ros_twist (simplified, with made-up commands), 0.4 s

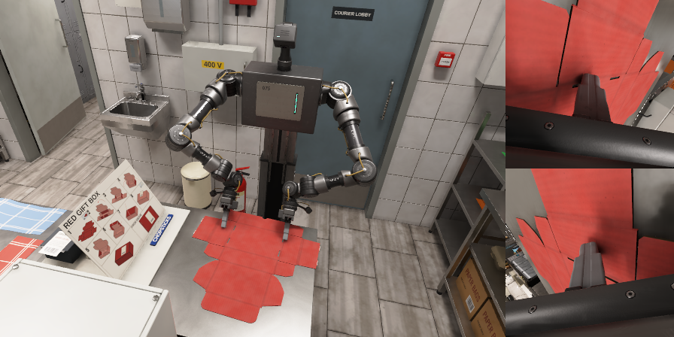R 511 -156 898, 69 0 -72, -72 0 -69, 0. L 516 123 898, 69 0 -72, 72 1 69, 0. Base. Camera 1517 159 1930, -81 -16 -57, -21 98 4

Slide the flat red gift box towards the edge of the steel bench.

right_twist: {linear: {x: 0.090, y: -0.014, z: 0.069}, angular: {x: -0.02, y: -0.01, z: 0.00}}
right_gripper: {position: 0.000}
left_twist: {linear: {x: 0.088, y: 0.025, z: 0.069}, angular: {x: 0.00, y: 0.00, z: 0.00}}
left_gripper: {position: 0.001}
cmd_vel: {linear: {x: 0.000, y: 0.000}, angular: {z: 0.000}}
